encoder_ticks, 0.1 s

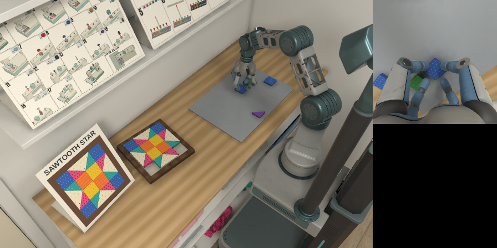R joints 76 -59 40 89 0 51 -17, 519 -296 50, 0 0 -100, 100 -2 0, 45, tips 0 -32 158, 32 0 157, 0 32 158, -32 0 158. Torso joints 531. Base. Camera -102 852 1229, 43 -49 -76, -76 -65 -1
2918,1379,2498,3063,2049,2631,1857,45,0,-32,158,32,0,157,0,32,158,-32,0,158,531,0,0,2048

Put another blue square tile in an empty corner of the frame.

2916,1381,2514,3065,2049,2612,1857,45,0,-32,157,32,0,157,0,32,158,-32,0,158,531,0,0,2048
